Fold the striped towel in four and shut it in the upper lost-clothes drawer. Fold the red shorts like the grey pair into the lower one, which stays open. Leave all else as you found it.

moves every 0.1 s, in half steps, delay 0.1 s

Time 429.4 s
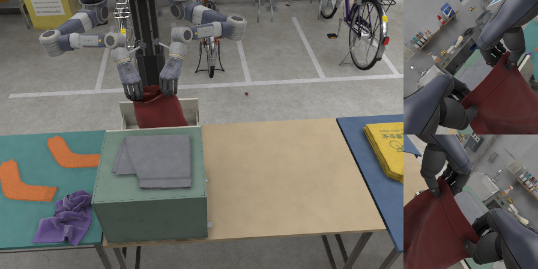C545 R430740543507599488547486413002t517543622i521560626m504559625r487555622l472557609e338703591 L461737545495599487537514592001t517456621i521439625m504440624r488444622l473443609e535707621

R489524526 L490526525
R487522527 L489522528
R485520527 L487522528
R485518529 L485520529
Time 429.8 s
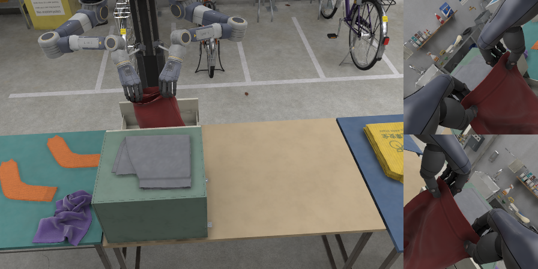C545 R428745548507599487547486413002t517543622i521560626m504559625r487555622l472557609e335707593 L459743550494599487537514592001t517456621i521439625m504440624r488444622l473443609e537709624

R483518530 L483518530
R484518531 L484518531
R484516533 L484516531
R484514531e482506511 L484516533
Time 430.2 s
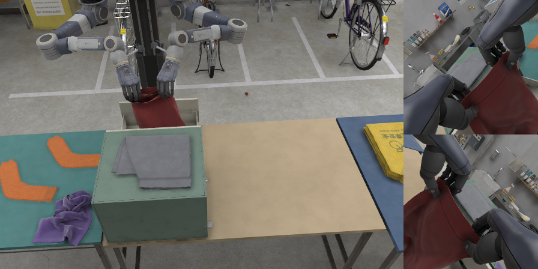C545 R425750554507599487547486413002t517543622i521560626m504559625r487555622l472557609e331710596 L456747556495599487537514592001t517456621i521439625m504440624r488444622l473443609e537713625

R484514531e482504511 L486516533e501506504
R486514533e482506511 L486514533
R486514533 L486514533
R486512533 L488514532
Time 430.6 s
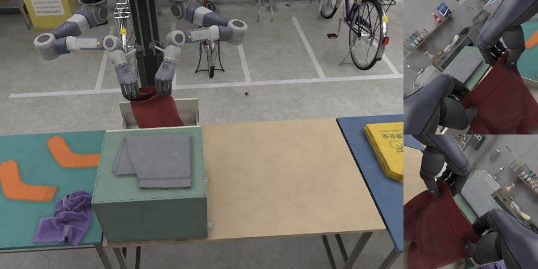C545 R422753561507599487547486413002t517543622i521560626m504559625r487555622l472557609e328712598 L453751563495599487537514592001t517456621i521439625m504440624r488444622l473443609e537715626

R486512533 L488514532
R486512533 L487514535
R489512534 L487512535
R489510534 L489512534
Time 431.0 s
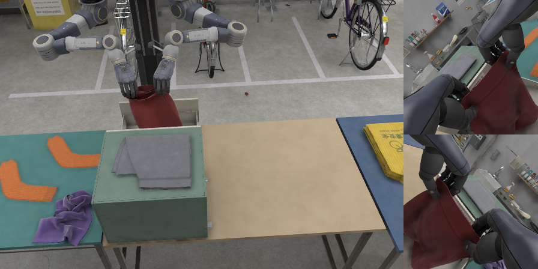C545 R419756568507599487547486413002t517543622i521560626m504559625r487555622l472557609e325714601 L450754570494599487537514592001t517456621i521439625m504440624r488444622l473443609e537718627

R488510532 L490510532e496508501
R490508530 L492508529e496502499
R492504523 L492506525e498502499
R495504518 L494504516
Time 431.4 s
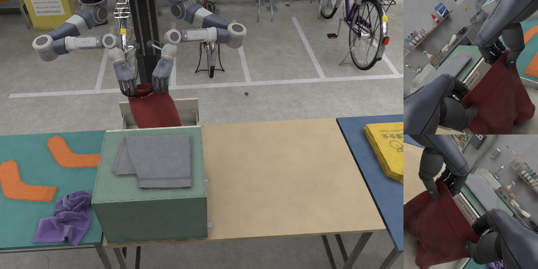C545 R417758575507599487547486413002t517543622i521560626m504559625r487555622l472557609e322717604 L448757576495599487537514592001t517456621i521439625m504440624r488444622l473443609e537720628

L496502509
hold
hold
R501498504
L501498504
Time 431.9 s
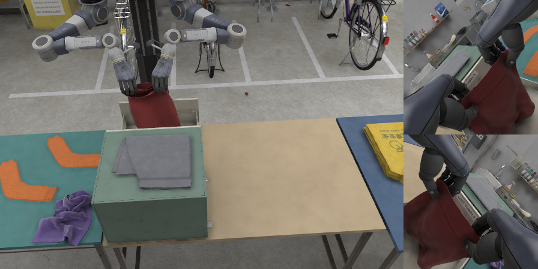C545 R417759575507599488547486413002t517543622i521560625m504559625r487555622l472557609e322718604 L448757577494599487537514592001t517456621i521439625m504440624r488444622l473443609e537721628

hold
R499498502
hold
hold
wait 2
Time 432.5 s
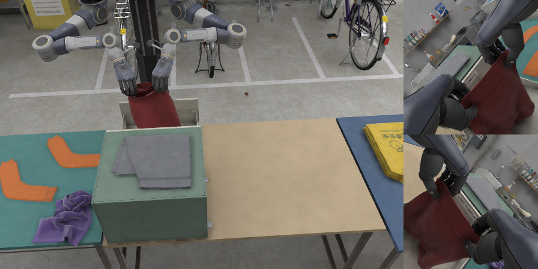C545 R417759576507599488547486413002t517543622i521560625m504559625r487555622l472557609e322718604 L448757577495599487537514592001t517456621i521439625m504440624r488444622l473443609e537721628

R498498509e500494500 L500498506
R500498515e498494499 L500498515
R500498521 L500500521
R499498525 L499500527
R498498530 L498500530
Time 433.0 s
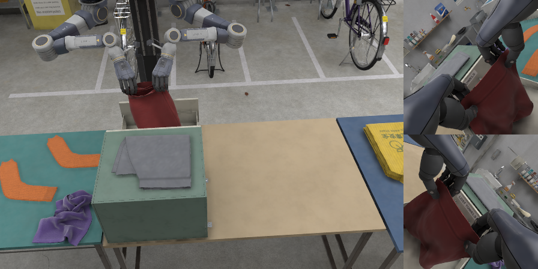C545 R417759578507599487547486413002t517543622i521560625m504559625r487555622l472557609e322717604 L448757580495599487537514592001t517456621i521439625m504440624r488444622l473443609e537721629

R498498530 L498500530
R498498530 L499500527
R497498528 L499500527
R498498523502500499500 L498498523499498498500
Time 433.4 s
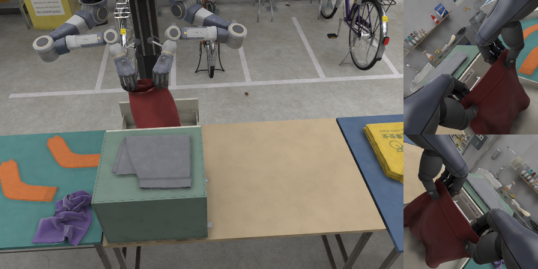C545 R417758584507599487547486413002t517543622i521560625m504559625r487555622l472557609e322718604 L448758585494599487537514592001t517456621i521439625m504440624r488444622l473443609e538722630

R500498516 L498498517
L498500509
R499500504
hold
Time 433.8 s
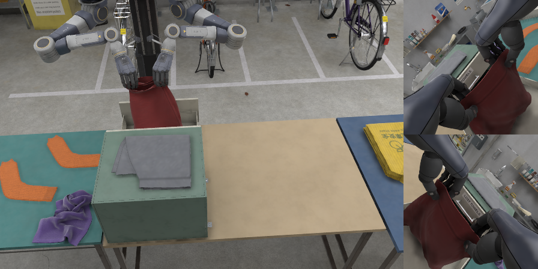C545 R417758587507599488547486413002t517543622i521560625m504559625r487555622l472557609e323719604 L448758589495599487536514592001t517456621i521439625m504440624r488444622l473443609e537723630

R499498502
hold
hold
L501498504
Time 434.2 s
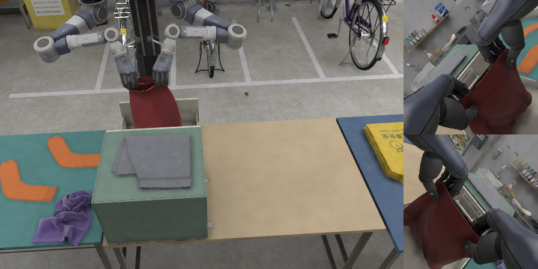C545 R417758587507599488547486413002t517543622i521560625m504559625r487555622l472557609e323719604 L448758589495599487536514592001t517456621i521439625m504440624r488444622l473443609e537723630

hold
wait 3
L499500504
R499500511e501494498 L499500511
R497502519 L497502519500502500500e503498503
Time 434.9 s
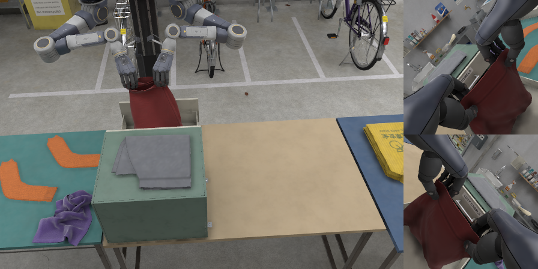C545 R417758587507599488547486413002t517543622i521560625m504559625r487555622l472557609e323719604 L448758589495599487536514592001t517456621i521439625m504440624r488444622l473443609e537723630

R497506526498500501500 L497506526501502502500e505500509
R497510528 L497510528
R497518519 L497518519
R498526509 L499526511
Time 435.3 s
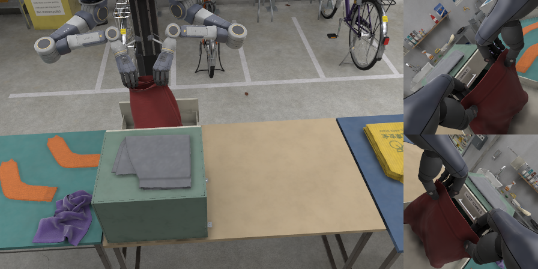C545 R416760591507599488547486413002t517543622i521560625m504559625r487555622l472557609e324720603 L447759593495599487537514592001t517456621i521439625m504440624r488444622l473443609e538724632

R499534504 L499534504
R499540504 L499538502
R499540502e496512509 L499540502
R499540502 L501540502
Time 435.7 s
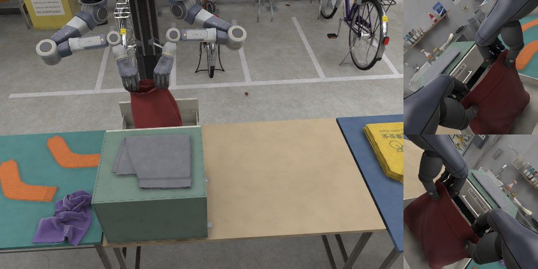C545 R416767593507599488547486413002t517543622i521560625m504559625r487555622l472557609e323724605 L447767594495599487537514592001t517456621i521439625m504440624r488444622l473443609e538728635

R500538500 L500538500
R501536496 L501538496
R499534490 L500536492e500506506
R501534487 L501536489
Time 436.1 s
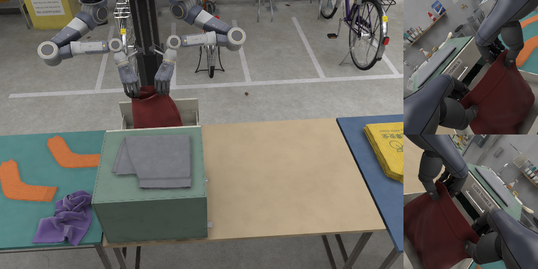C545 R416776592506599488547486413002t517543622i521560625m504559625r487555622l472557609e322727607 L447776594495599487537514592001t517456621i521439625m504440624r488444622l473443609e538732639

R500534485 L501534487
R500534485 L502534485
R500532484e502504501 L502532483
R500530484e504502499 L502530483
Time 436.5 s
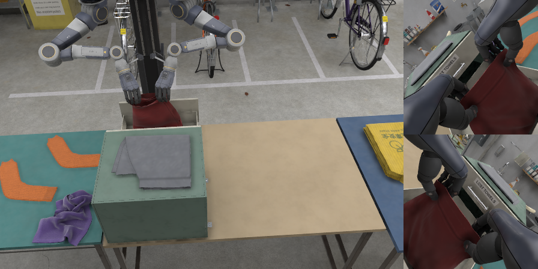C545 R417784588507599488547486413002t517543622i521560625m504559625r487555622l472557609e322730609 L447784590495599487537514592001t517456621i521439625m504440624r488444622l473443609e537734640

R501528481e502504499 L502530483
R501530481 L501530481
R500530479 L502530479
R500528477 L502528477
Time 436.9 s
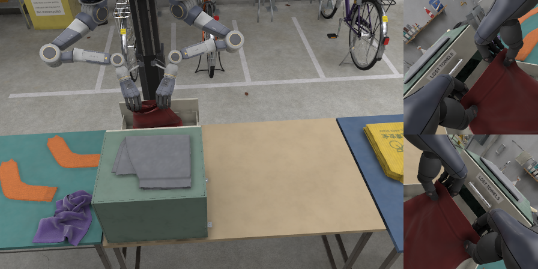C545 R417792583506599488547486413002t517543622i521560625m504559625r487555622l472557609e323732609 L448792585495599487537514592001t517456621i521439625m504440624r488444622l473443609e536737639

R500526477 L500528477
R500528477 L502528479
R502528479 L502528479
R503528481e509506495 L502530479e490506488
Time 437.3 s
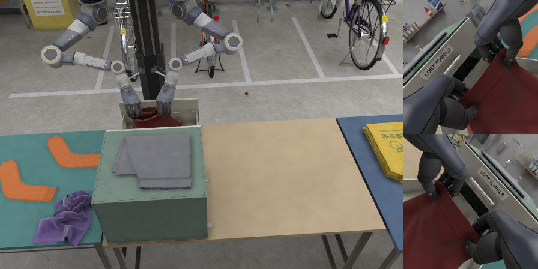C545 R417798578506599488547486413002t517543622i521560625m504559625r487555622l472557609e324734609 L448798580495599487537514592001t517456621i521439625m504440624r488444622l473443609e534739638

R500528479e509506495 L502530479e490506488
R500528479e510508497 L500528479e489508491
R500528479e510510497 L500528479e488510493
R500528479e512510497 L502528479e489510491
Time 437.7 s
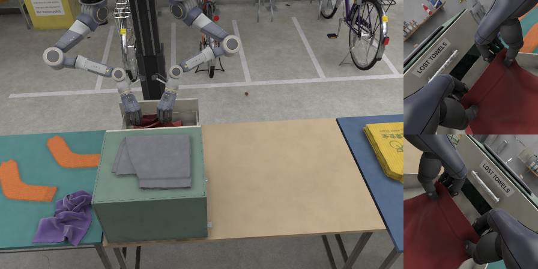C545 R417804573506599488547486413002t517543622i521560625m504559625r487555622l472557609e326735609 L448804575494599488537514592001t517456621i521439625m504440624r488444622l473443609e532740636

R500530479e512510497 L502528479e489510489
R500528479e512510497 L500528479e487510489
R501526481e512510499 L501526481e487508491
R500522484e512508499 L502524483
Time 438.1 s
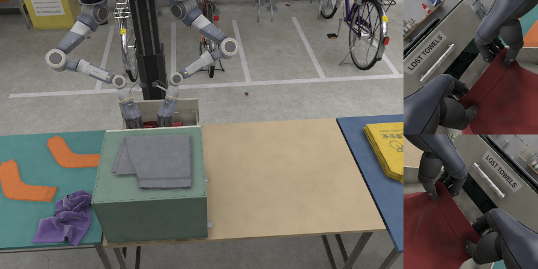C545 R418811568506599488547486413002t517543622i521560625m504559625r487555622l472557609e328737608 L449811570495599488537514592001t517456621i521439625m504440624r488444622l473443609e529742634

R501516487e510506497 L501518487
R500510492e508506498 L500512492
R499506498e504504499 L501504498
hold
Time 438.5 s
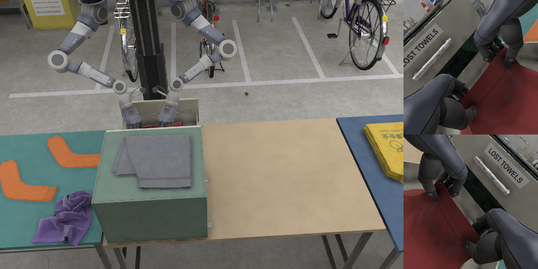C545 R418815565506599488547486413002t517543622i521560625m504559625r487555622l472557609e330738608 L449815566495599487537514592001t517456621i521439625m504440624r488444622l473443609e527744633

L501498502
hold
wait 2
R499502496 L499504498
R500506492 L500508494
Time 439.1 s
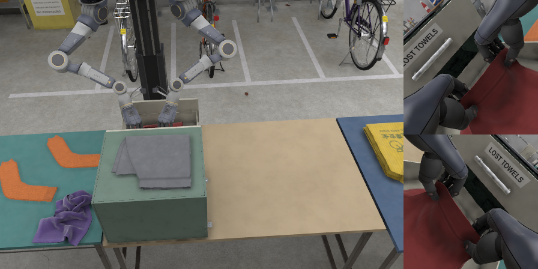C545 R418816565507599488547486413002t517543622i521560625m504559625r487555622l472557609e330739608 L449816566494599487537514592001t517456621i521439625m504440624r488444622l473443609e527744633

R501512489 L501512489
R502516485 L502514485
R501518481 L501518481
R500520479 L500520479
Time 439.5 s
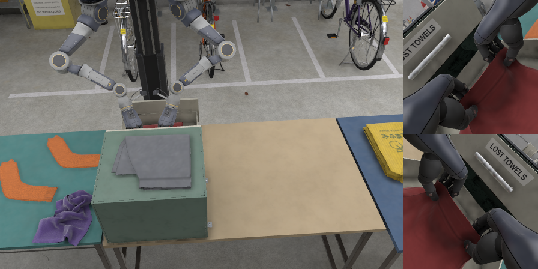C545 R418818562506599488547486413002t517543622i521560625m504559625r487555622l472557609e331740608 L449818564495599487537514592001t517456621i521439625m504440624r488444622l473443609e526745632

R500520479 L500520479
R500520479 L502520479
R500520477 L502520479
R502520477e520502490 L502520479
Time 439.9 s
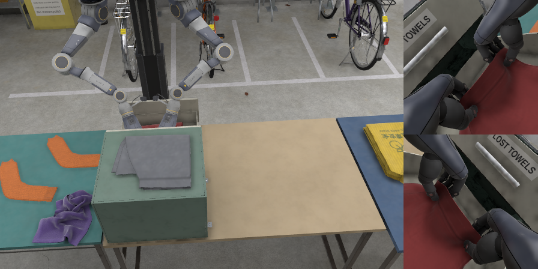C545 R418823557507599488547486413002t517543622i521560625m504559625r487555622l472557609e334741607 L449823558495599488537514592001t517456621i521439625m504440624r488444622l473443609e523746629

R502520479e522502488 L502520479
R500520477 L500520477
R500518477 L502520477
R500518477 L502518479
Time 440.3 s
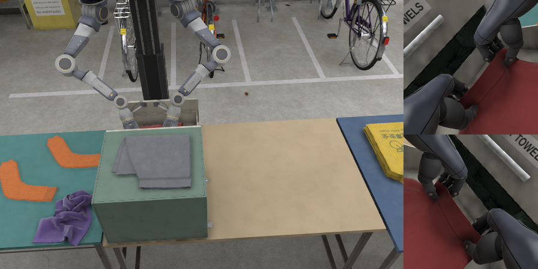C545 R419828551506599488547486413002t517543622i521560625m504559625r487555622l472557609e338742605 L450828553495599488537514592001t517456621i521439625m504440624r488444622l473443609e519747626

R500516479 L501516481
R501514481 L502514483
R501510487 L500510485
R500508492 L501506489
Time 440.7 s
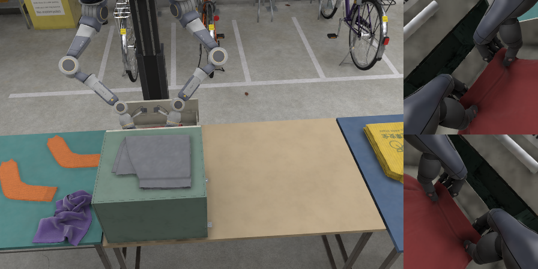C545 R419832546507599488547486413002t517543622i521560626m504559625r487555622l472557609e342743604 L450832548495599488537514592001t517456621i521439625m504440624r488444622l473443609e516748623

R499504496 L501502496
hold
hold
hold
hold
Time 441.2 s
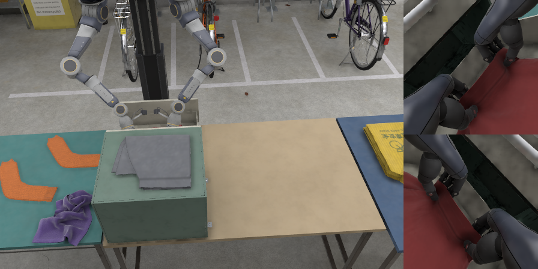C545 R419833545507599488547486413002t517543622i521560626m504559625r487555622l472557609e343744603 L450833546494599487537514592001t517456621i521439625m504440624r488444622l473443609e515748622

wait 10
R502498499t500511496i500489497m500496499r500501500l500501500 L500500500498500499500t500491497i499511497m500503499r500499500l500499500
R503498497t499501499i500495498m500500499r500504500l500504500 L499500496t499501500i500505498m501500500r500496500l499495500
R503498495498500499500t498489502i500502499m500504500r500509500l500507500 L497500497498500501500t498512503i500498500m500496501r500491500l500492500
R503498495t498488502i500503499m500503500r500507500l500507500 L496498495t498514503l500493500
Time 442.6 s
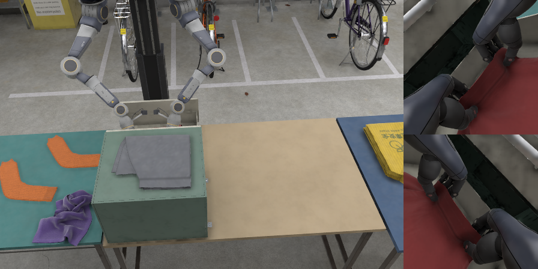C545 R419833544507599487547486413003t517542622i521560626m504560625r487557622l472559609e344744603 L450833546495599486537514592003t517457622i521439625m504440625r488442622l472440609e514748622

R501498498498500499500t499483502i500509500m500508501r500509500l500508500 L497498497496500501500t498518502i500492500m500492500r500491500l500491500
R503498497495500497500t499490501i500506501m500504501r500504500 L497496497494500502500t499509501i500496500m500497500r500497500l500496500
R501498498493500496500t500492500i500507500m500507500r500507500l500508500 L498498499495500504500t500507500i500494500m500494500r500494500l500493500
R502498499493500496500t500498500i500503500m500503500r500504500l500505500 L499498498493500504500i500497500m500497500r500497500l500497500
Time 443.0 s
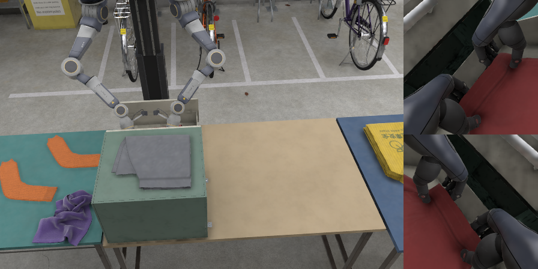C545 R420833542508598485547482413026t515526624i521567625m504566625r487566622l472568609e344745604 L449833544494598484537517591025t514474624i521433625m504434625r488433622l472431609e513750623

R501496498493500496500t500496500i500505500m500506500r500507500l500507500 L499496498492500502500t500505500i500494500m500494500r500494500l500494500
R501498498493500496500r500504500l500504500 L498498499492500502500t500503500i500497500m500497500r500497500l500497500
R501496498493500496500t500494500i500505500m500506500r500506500l500505500 L497496497491500505500t500505500i500495500m500494500r500494500l500494500
R502496499490500494500 L499496498489500505500m500496500
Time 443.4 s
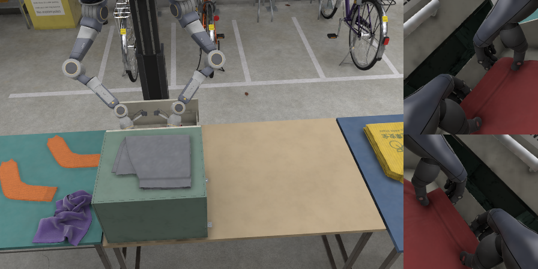C545 R420833541511597479546476414036t515522624i521572625m504572625r487573622l472575609e343750609 L449833543491597478536523590035t515478624i521428625m504428625r488428622l472426609e513754628

R501496502488500493500e501528533 L501496502488500503500i500497500
R499498504488500493500 L499498504487500504500
R499496502488500493500 L501498504487500506500
R497498505488500495500 L502498506487500506500
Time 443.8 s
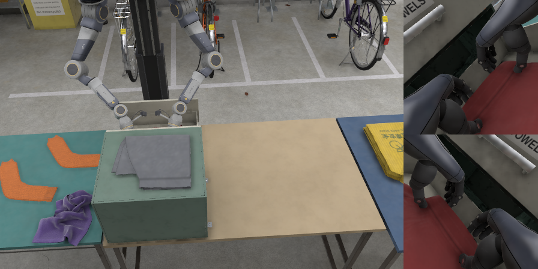C545 R421832541516594471545467417042t515518624i521575625m504576625r487576622l472577609e343756616 L449832543488594470535533588041t515481624i521425625m504425625r488424622l472422609e510761636

R497498503493502496500
hold
hold
hold
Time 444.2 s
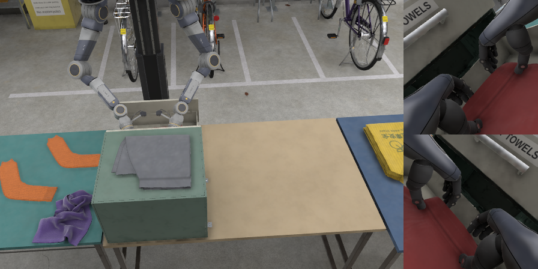C545 R420832541518593467543462418042t515518624i521575625m504576625r487576622l472577609e344761623 L449832543486593465535537586041t515481624i521425625m504424625r488424622l472422609e506765643

hold
hold
R501496504
hold
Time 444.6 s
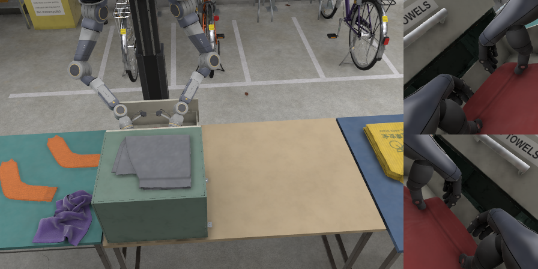C545 R421832541518593467543463418042t515518624i521575625m504576625r487576622l472577609e344761623 L449832543486593465535537586041t515481624i521425625m504424625r488424622l472422609e506765643

hold
hold
R499492502 L501492502
R499484502 L501484502
R498478501500498500500 L501478502e518488491
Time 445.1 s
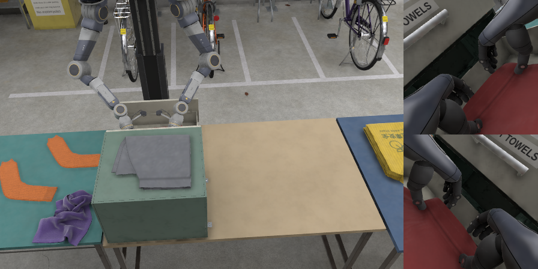C545 R421831541518593467543462418042t515518624i521575625m504576625r487576622l472577609e343761623 L449831543486593465535537586041t515481624i521425625m504424625r488424622l472422609e507765642

R496476501 L503474503e522486490
R495476505501500502500 L504474507e524482489
R496478514502500501500 L504478513502498499500e526480491
R494482524505500503500 L504482524504498499500e526482497
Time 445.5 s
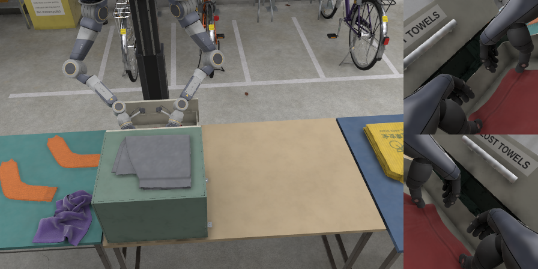C545 R420826542517593468544463418042t515518624i521575625m504576625r487576622l472577609e340757620 L450826544486593465534537586041t515481624i521425625m504424625r488424622l472422609e511762641

R492484531 L505484532506500498500e528484503
R493484533503500503500 L505484534e526482505
R493486533505500503500 L503484534503500497500e526482503
R492484529505498503500 L505482532505500496500e527480499
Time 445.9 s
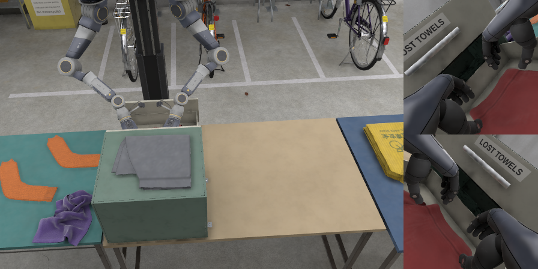C545 R419822548515594470545466417042t515518624i521575625m504576625r487576622l472577609e335754619 L451823550488594468534534587041t515481624i521425625m504424625r488424622l472422609e517758642

R491482527505498503500 L506480528508502498500e528476496
R490480525505500503500 L507478525506502498500e526474495
R492480525505500503500 L507480527506502498500
R490478524505498503500 L507478527506502498500
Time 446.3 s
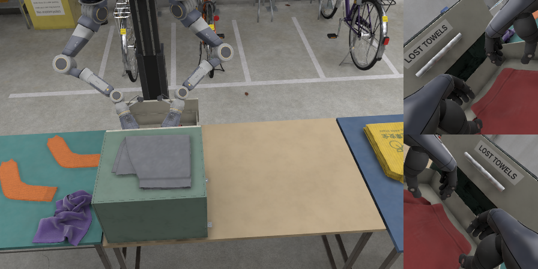C545 R417819554514596474546470416042t515518624i521575625m504576625r487576622l472577609e330750618 L452818556489595472536530589041t515481624i521425625m504424625r488424622l472422609e523754643

R490478524505498503500 L509478525506500498500
R492476523505500503500 L509478525506500498500
R492476523505500503500 L510476522505502496500
R491476521505498503500 L510476522
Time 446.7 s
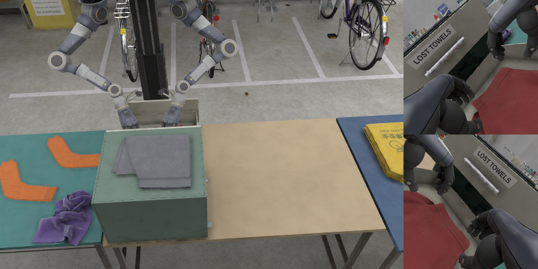C545 R415814559512597477547474415042t515518624i521575625m504576625r487576622l472577609e326745617 L454814561490597477537525590041t515481624i521425625m504424625r488424622l472422609e528748642

R491476519505498503500 L508476521504500499500
R491476519505498503500 L510476520506500498500
R490476517 L509474518504502499500
R490476515502498501500 L509474518504502499500
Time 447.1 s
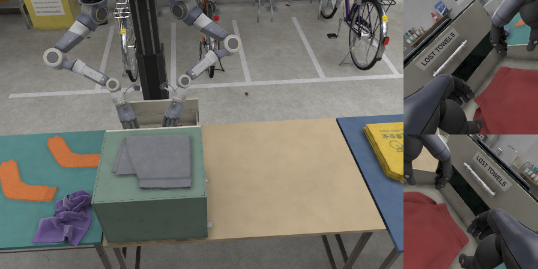C545 R412808563510598481549478415042t515518624i521575625m504576625r487576622l472577609e322738615 L457808566491598480538522590041t515481624i521425625m504424625r488424622l472422609e534741642

R490476517 L509474518504502499500
R490474517502498501500 L511474518501502498500
R490474517503498503500 L511474518501502498500
R490474517503498503500e490468488 L509474518504502499500
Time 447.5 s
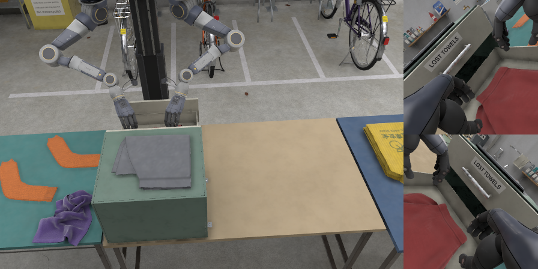C545 R410803566510598483550480416042t515518624i521575625m504576625r487576622l472577609e319735615 L459803569492598481539520590041t515481624i521425625m504424625r488424622l472422609e537736642

R490474517502498501500e489468491 L511474518504502499500
R490474515504500501500 L511474518504502499500
R490472515504500501500 L511474518
R490472515502498501500 L511472516502502499500e513460496
